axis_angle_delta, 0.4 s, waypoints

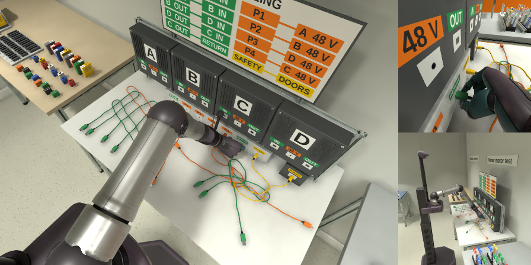R 718 -25 850, 60 -7 -80, -3 -100 7, 0, tips 12 41 122, 16 66 125, 6 45 63, -10 43 56, -22 42 51. Base. Camera 155 -194 1760, 46 32 -83, 60 -80 3

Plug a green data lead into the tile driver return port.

position: -0.1 0.0 0.0; rotation: 0.18 -0.35 0.92 1.0; gripper: 0.5; thumb: 0.0 -0.5 0.0; index: 0.0 0.5 0.0; middle: 0.0 0.0 0.0; ring: 0.0 0.0 0.0; little: 0.0 0.0 0.0
base: 0.1 0.0 0.0
